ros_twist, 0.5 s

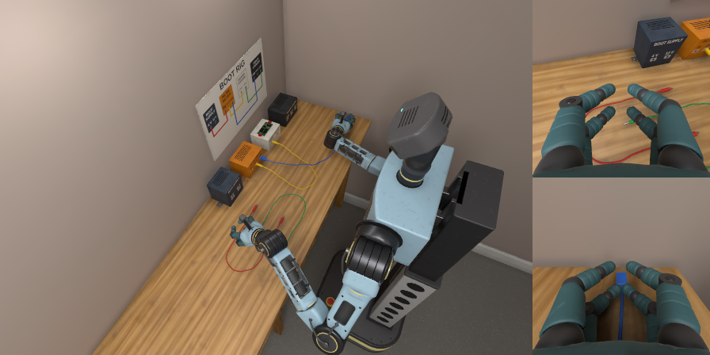R 386 -574 846, 2 -97 -24, -100 -2 0, 13, tips 19 -15 131, 19 14 131, -19 8 132, -19 -7 131. L 501 231 954, 76 -21 -61, -26 -97 0, 15, tips 19 16 131, 19 -15 131, -19 -16 131, -19 16 131. Base. Camera 103 587 1945, 34 -48 -80, -87 -48 -8

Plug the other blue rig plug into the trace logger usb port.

right_twist: {linear: {x: 0.010, y: 0.006, z: 0.051}, angular: {x: 0.01, y: 0.01, z: 0.08}}
right_gripper: {position: 0.014}
right_thumb: {thumb_x: 0.000, thumb_y: 0.000, thumb_z: 0.000}
right_index: {index_x: 0.000, index_y: 0.000, index_z: 0.000}
right_middle: {middle_x: 0.000, middle_y: 0.007, middle_z: 0.004}
right_ring: {ring_x: 0.000, ring_y: -0.003, ring_z: 0.003}
left_twist: {linear: {x: 0.001, y: -0.001, z: 0.000}, angular: {x: 0.00, y: 0.00, z: 0.00}}
left_gripper: {position: 0.015}
left_thumb: {thumb_x: 0.000, thumb_y: 0.000, thumb_z: 0.000}
left_index: {index_x: 0.000, index_y: 0.000, index_z: 0.000}
left_middle: {middle_x: 0.000, middle_y: 0.000, middle_z: 0.000}
left_ring: {ring_x: 0.000, ring_y: 0.000, ring_z: 0.000}
cmd_vel: {linear: {x: 0.000, y: 0.000}, angular: {z: 0.000}}
